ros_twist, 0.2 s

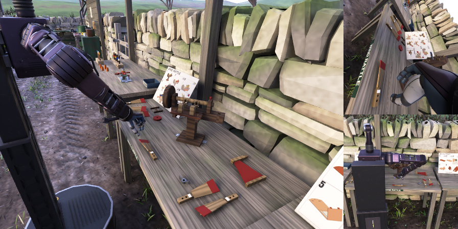R 362 -319 146, 31 -27 -91, 68 73 2, 35, tips 13 16 105, 20 63 106, 5 63 105, -8 34 55, -18 33 50. Base. Camera 41 -1032 617, 52 73 -44, 82 -57 3

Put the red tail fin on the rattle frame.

twist: {linear: {x: -0.045, y: -0.061, z: -0.120}, angular: {x: -0.21, y: -0.17, z: 0.14}}
gripper: {position: 0.034}
thumb: {thumb_x: 0.000, thumb_y: 0.000, thumb_z: 0.000}
index: {index_x: 0.000, index_y: 0.000, index_z: 0.000}
middle: {middle_x: 0.000, middle_y: 0.000, middle_z: 0.000}
ring: {ring_x: 0.000, ring_y: 0.000, ring_z: 0.000}
little: {little_x: 0.000, little_y: 0.000, little_z: 0.000}
cmd_vel: {linear: {x: 0.000, y: 0.000}, angular: {z: 0.00}}
